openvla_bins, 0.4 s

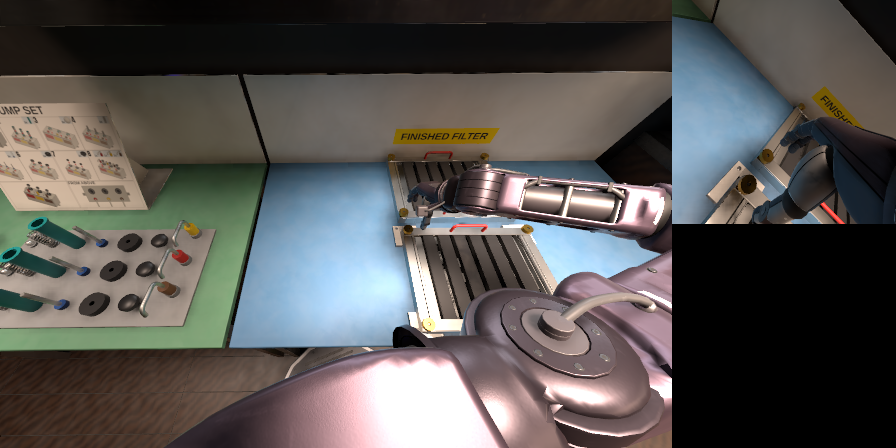R 202 -31 553, 0 56 83, -11 -83 55, 71, tips 13 -2 104, 20 81 105, 5 81 105, -8 34 55, -18 33 50. Base. Head -20 56. Camera 572, 0 -56 -83

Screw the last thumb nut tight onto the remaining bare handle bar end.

128 129 105 127 128 128 225 128 128 128 128 128 128 128 128 128 128 128 128 128 128 128 128 128 128 128 128
